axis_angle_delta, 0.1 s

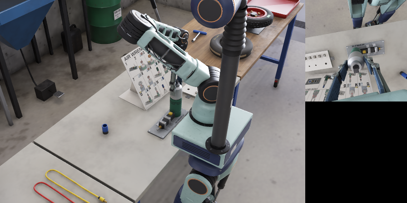R 282 -178 993, 0 0 -100, -9 100 0, 58. Base. Camera -408 1020 2029, 44 -64 -63, -83 -56 -1

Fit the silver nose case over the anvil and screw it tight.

position: 0.0 0.0 -0.1; rotation: 0.03 0.05 -1.00 0.9; gripper: 4.9
